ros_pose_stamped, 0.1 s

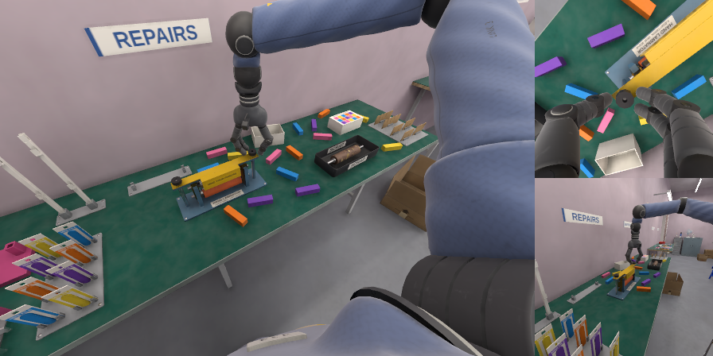R 711 -202 919, 0 0 -100, 54 84 0, 37, tips 0 -31 177, 15 29 178, -15 29 178. Base. Camera 132 -35 1369, 66 -26 -71, -36 -93 0
pose: {position: {x: 0.7108, y: -0.2017, z: 0.9186}, orientation: {x: 0.284, y: 0.959, z: 0.002, w: 0.000}}
gripper: {position: 0.0374}
thumb: {thumb_x: 0.0000, thumb_y: -0.0308, thumb_z: 0.1769}
index: {index_x: 0.0152, index_y: 0.0290, index_z: 0.1779}
middle: {middle_x: -0.0152, middle_y: 0.0290, middle_z: 0.1778}
base: {forward: 0.0000, left: 0.0000, turn_left: 0.000}

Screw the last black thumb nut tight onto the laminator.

pose: {position: {x: 0.7121, y: -0.2016, z: 0.9192}, orientation: {x: 0.074, y: 0.997, z: 0.003, w: -0.001}}
gripper: {position: 0.0377}
thumb: {thumb_x: 0.0000, thumb_y: -0.0308, thumb_z: 0.1770}
index: {index_x: 0.0152, index_y: 0.0290, index_z: 0.1780}
middle: {middle_x: -0.0152, middle_y: 0.0283, middle_z: 0.1777}
